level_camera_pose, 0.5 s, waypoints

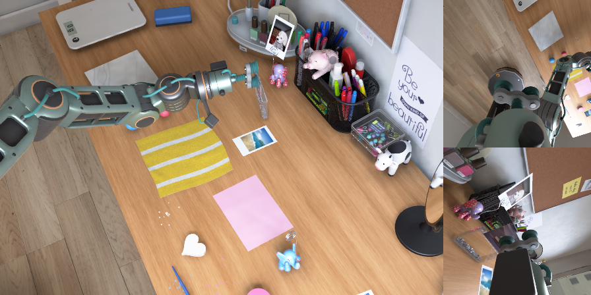R 22 841 841, 98 -6 18, -5 -100 -8, 0. L -489 583 831, 0 100 0, 94 0 -33, 40. Camera 1707, -5 79 61, 100 7 0
R506710460598494518495400492000 L378646458500600500594500467040

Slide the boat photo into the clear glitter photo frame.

R505711461598494518495400493000
